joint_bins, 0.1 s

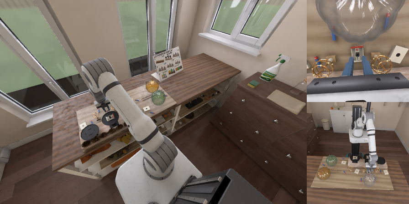R joints -6 51 90 0 39 14, 653 63 72, 0 0 -100, -13 -99 0, 22. Torso joints 543. Base. Head -40 49. Camera -16 100 791, 50 -42 -76, -64 -77 0

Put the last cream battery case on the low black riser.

128 128 128 128 128 128 51 128 128 128 128 128 128
